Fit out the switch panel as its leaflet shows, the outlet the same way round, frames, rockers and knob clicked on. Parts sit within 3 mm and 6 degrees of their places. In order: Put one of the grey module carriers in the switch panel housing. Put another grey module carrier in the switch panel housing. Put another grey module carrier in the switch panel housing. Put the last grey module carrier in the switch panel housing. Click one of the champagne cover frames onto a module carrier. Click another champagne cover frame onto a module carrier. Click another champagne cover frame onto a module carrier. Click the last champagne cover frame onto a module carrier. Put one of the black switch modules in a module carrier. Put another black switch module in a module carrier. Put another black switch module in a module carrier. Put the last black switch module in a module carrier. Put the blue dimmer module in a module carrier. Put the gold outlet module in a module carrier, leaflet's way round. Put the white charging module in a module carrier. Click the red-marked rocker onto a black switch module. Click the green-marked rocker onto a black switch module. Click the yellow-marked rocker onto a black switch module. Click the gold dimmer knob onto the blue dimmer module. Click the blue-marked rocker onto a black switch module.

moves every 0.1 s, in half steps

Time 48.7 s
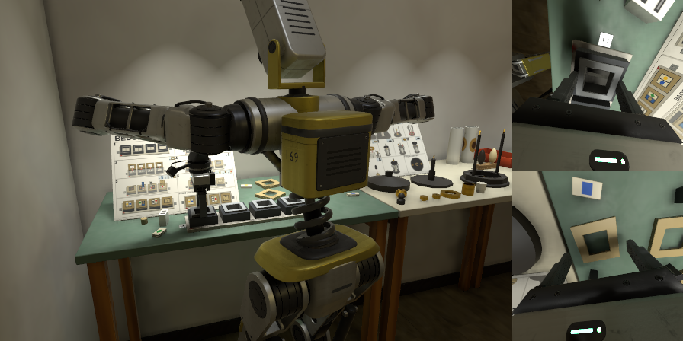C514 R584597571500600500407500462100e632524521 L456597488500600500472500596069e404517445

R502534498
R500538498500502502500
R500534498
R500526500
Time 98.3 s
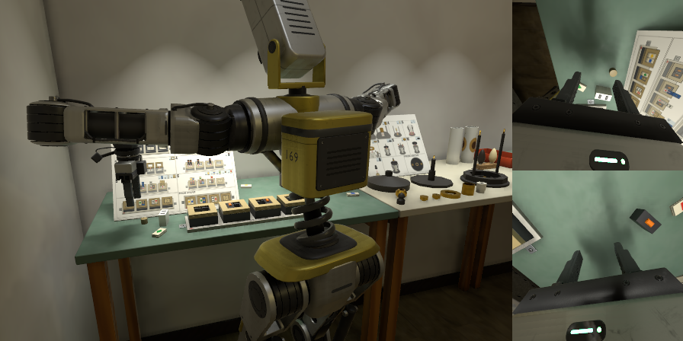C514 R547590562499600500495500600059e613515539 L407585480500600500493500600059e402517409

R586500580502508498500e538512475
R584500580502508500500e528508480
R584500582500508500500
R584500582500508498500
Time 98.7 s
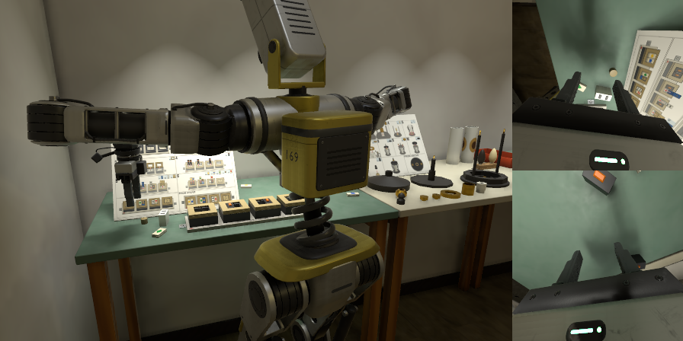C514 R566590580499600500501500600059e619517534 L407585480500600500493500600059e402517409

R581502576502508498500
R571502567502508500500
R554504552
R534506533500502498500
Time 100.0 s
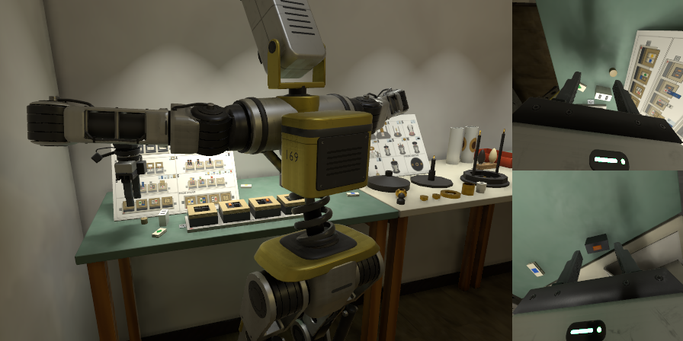C514 R583594597500600500507500600059e617519536 L407585480500600500493500600059e402517409

R500526500
R500524500
R500520500
R500512500
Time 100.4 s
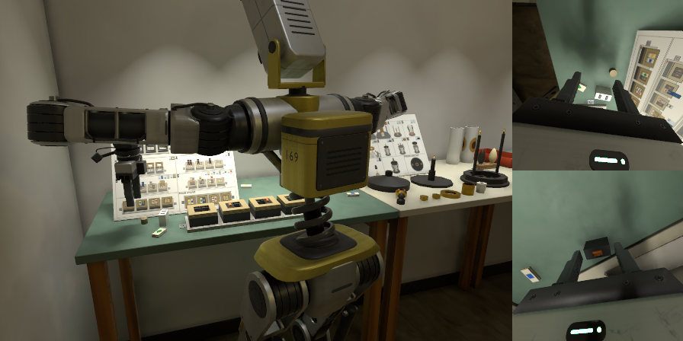C514 R583599597500600500507500600059e616521537 L407585480500600500493500600059e402517409

R500502500500500500474
hold
hold
hold
R500498500
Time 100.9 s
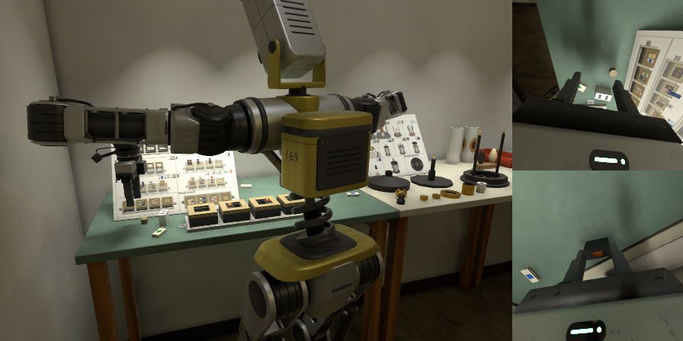C514 R583599597500600500507500600044e616521537 L407585480500600500493500600059e402517409

R500488500
R498472500
R494448498e507478492
R489432489
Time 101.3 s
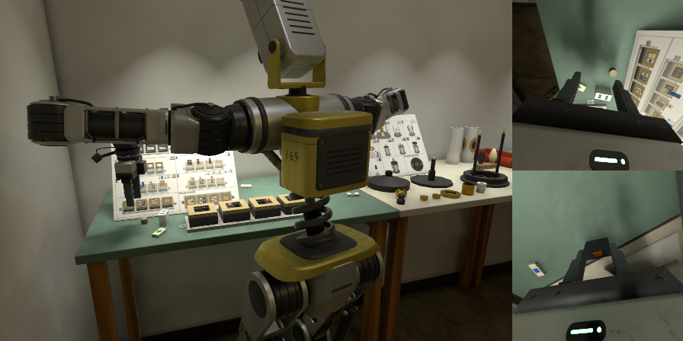C514 R582592597500600500507500600044e617518536 L407585480500600500493500600059e402517409

R470436472500498500500
R447452454500494500500
R428474439498494500500
R415490430498494500500
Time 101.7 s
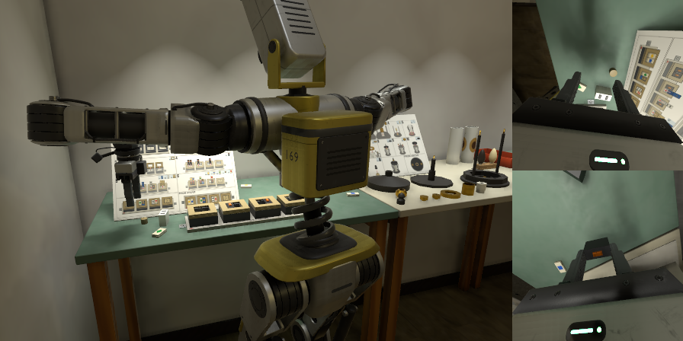C514 R572582587500600501504499600044e620516534 L407585480500600500493500600059e402517409

R411498425500492500500
R411500423500492500500e479486515
R409500423498494502500e470484520
R409500425498494502500e460484525
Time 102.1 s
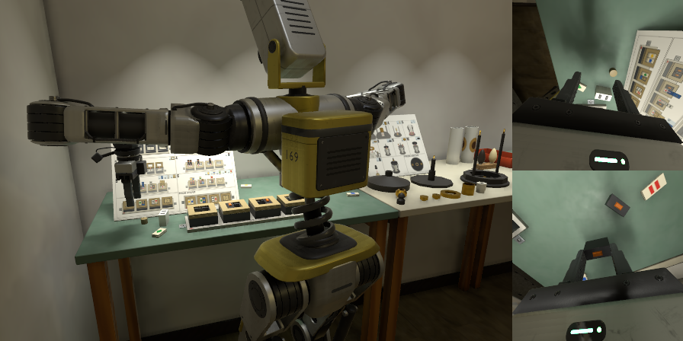C514 R550581568500600501498499600044e615513537 L407585480500600500493500600059e402517409

R411502425498492500500e452484529
R411500425500492500500e440482532
R411500423500494502500e432484531
R411500425500494502500e426480529
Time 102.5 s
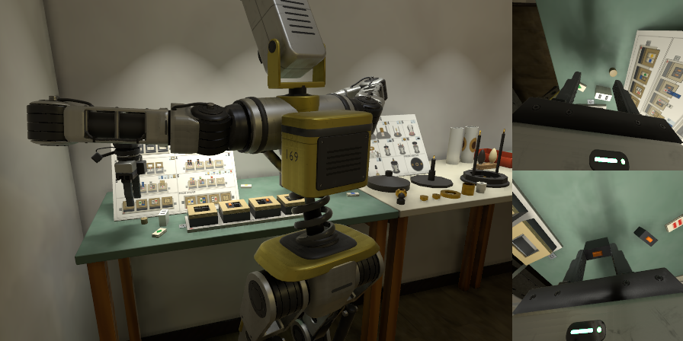C514 R530581551500600501492499600044e602509544 L407585480500600500493500600059e402517409

R411500425498492500500
R411498425498492500500
R411498423500492502500
R411500425500494502500
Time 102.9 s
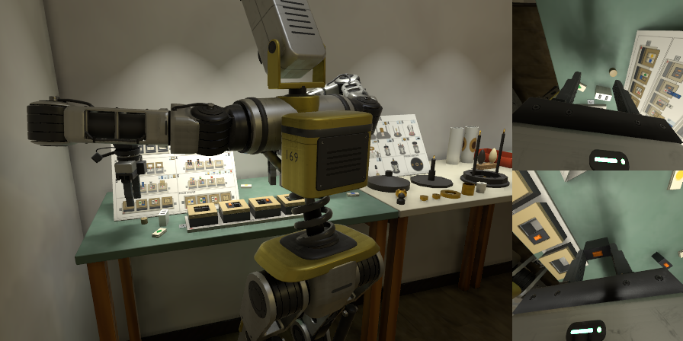C514 R510581534500600501486499599044e581506549 L407585480500600500493500600059e402517409

R411500425500494500500e390490502
R411500425500492500500e388490492
R409498425500492502500e391496484
R411498425500494502500e393502476
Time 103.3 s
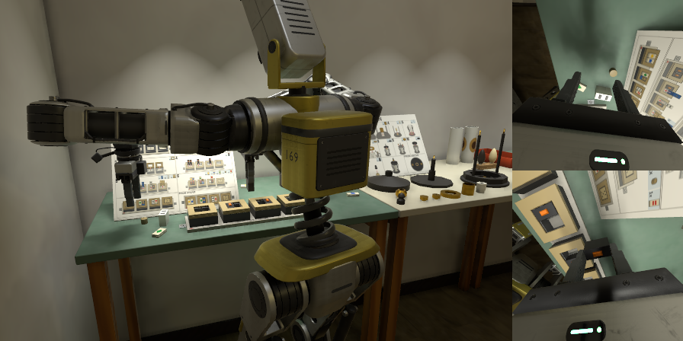C514 R493581520500600500482500598044e556505547 L407585480500600500493500600059e402517409

R411500425500494502500e396506468
R411500425500492500500e397508458
R411498425500492500500e403508451
R413500428500494502500e410512445
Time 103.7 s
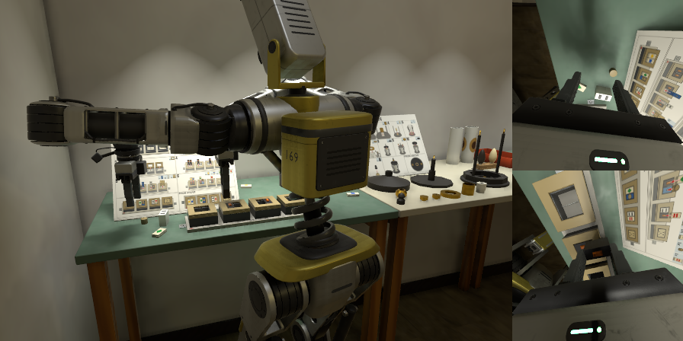C514 R471581501500600501476500597044e533506538 L407585480500600500493500600059e402517409

R423500434498494502500e424512446
R436502445500494502500e439512452
R456504465500496502500
R477506482
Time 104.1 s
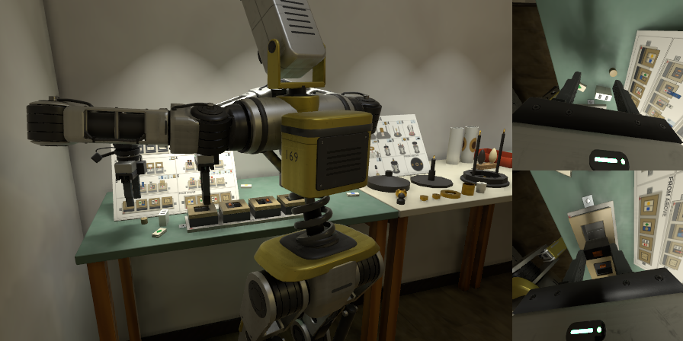C514 R459582490500600500473500596044e519509527 L407585480500600500493500600059e402517409

R490504495
hold
R500500500
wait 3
R502504500
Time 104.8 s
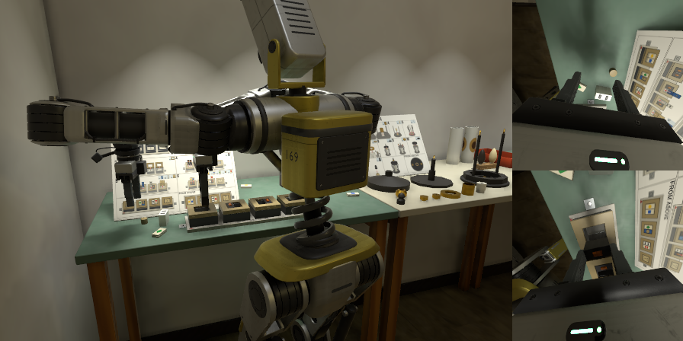C514 R458582490500600500473500596044e518510526 L407585480500600500493500600059e402517409

R502508500
R502510498
R502510498500498500500
R500512498
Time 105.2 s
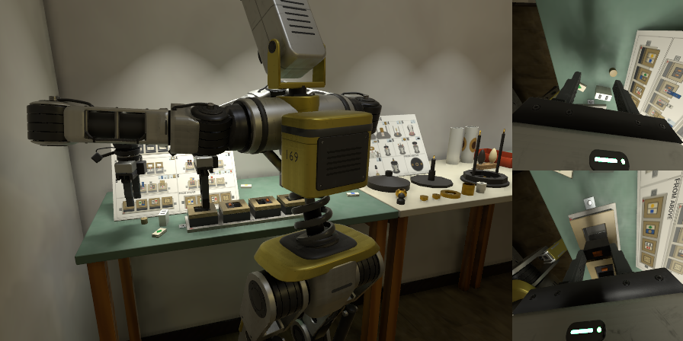C514 R459584489500600500472500596044e518510526 L407585480500600500493500600059e402517409

R500512500
R500512500
R500512500
R500510500
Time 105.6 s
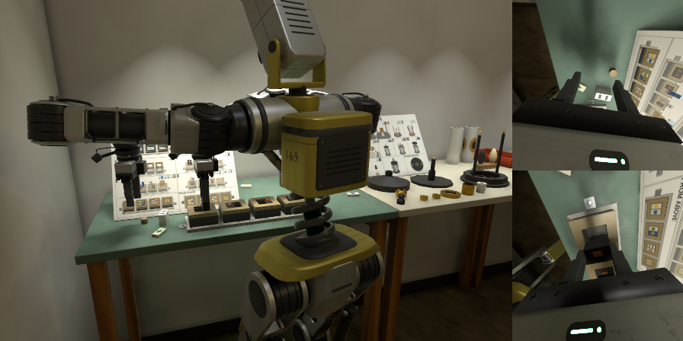C514 R459587489500600500472500596044e518512526 L407585480500600500493500600059e402517409

R500510500
R500510500
R500510500
R500512500
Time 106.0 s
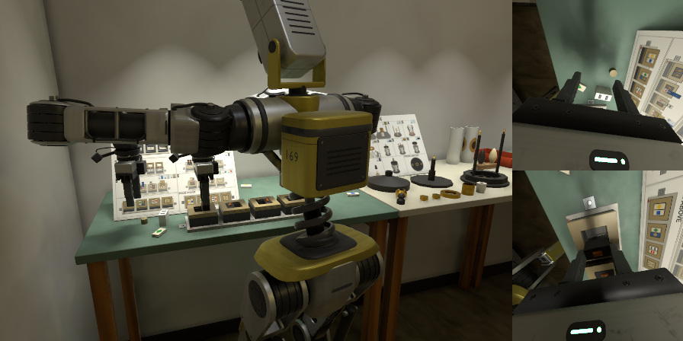C514 R459589489500600500472500596044e517513526 L407585480500600500493500600059e402517409

R500512500
R500512500
R500510500
R500510500
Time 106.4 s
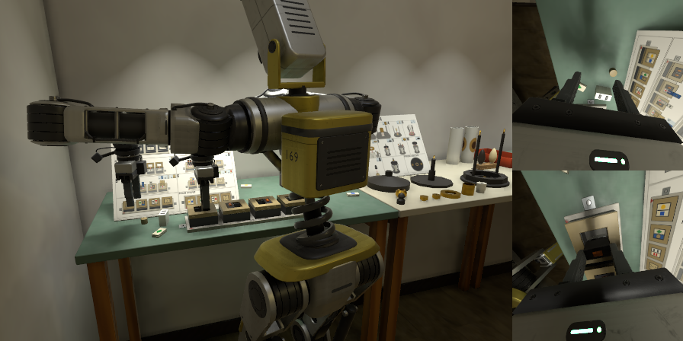C514 R459592489500600500472500596044e517515526 L407585480500600500493500600059e402517409

R500510500
R500510500
R500508500
hold
